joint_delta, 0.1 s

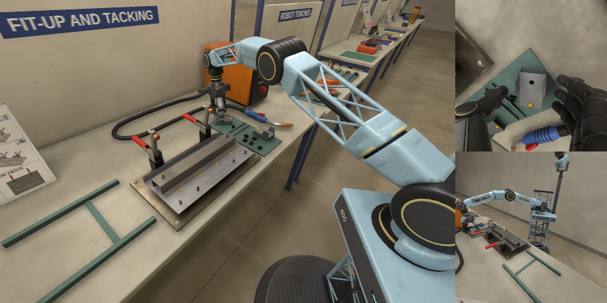R joints 49 69 -10 41 6 81 20, 580 -708 863, -16 11 -98, 24 -96 -15, 92, tips 0 -58 176, 30 58 178, 0 58 178, -30 57 178. Torso joints 476. Base. Camera 472 284 1433, 4 -77 -64, -99 -10 5

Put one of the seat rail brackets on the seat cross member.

R499511501504501484501483t500507500i500489500m500489500r500489500 B500500500
